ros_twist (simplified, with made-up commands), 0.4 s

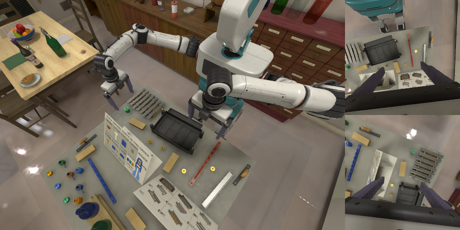R 529 -359 330, 1 1 -100, -98 -21 -1, 128. L 427 108 439, 0 0 -100, 0 100 0, 128. Base. Camera 697 203 986, -35 -37 -86, -66 75 -5

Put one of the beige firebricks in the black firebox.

right_twist: {linear: {x: 0.000, y: -0.002, z: -0.037}, angular: {x: 0.00, y: 0.00, z: 0.00}}
right_gripper: {position: 0.088}
left_twist: {linear: {x: 0.017, y: -0.009, z: -0.031}, angular: {x: 0.00, y: -0.02, z: 0.01}}
left_gripper: {position: 0.088}
cmd_vel: {linear: {x: 0.000, y: 0.000}, angular: {z: 0.000}}
